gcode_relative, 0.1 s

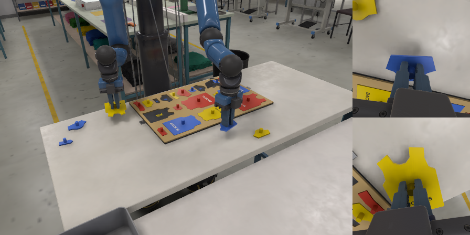R 333 -287 62, 0 0 -100, -18 -98 0, 13. L 626 97 62, 0 0 -100, 30 -95 1, 13. Base. Camera 1391 -328 630, -81 24 -53, 31 95 -4

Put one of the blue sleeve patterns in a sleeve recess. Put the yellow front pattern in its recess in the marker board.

T1 G91 G1 X2.5 Y7.2 Z0.0 A-0.1 B0.0 C4.1 S0.0
T2 G91 G1 X-16.1 Y2.2 Z-0.3 A0.0 B-0.2 C-4.1 S0.0
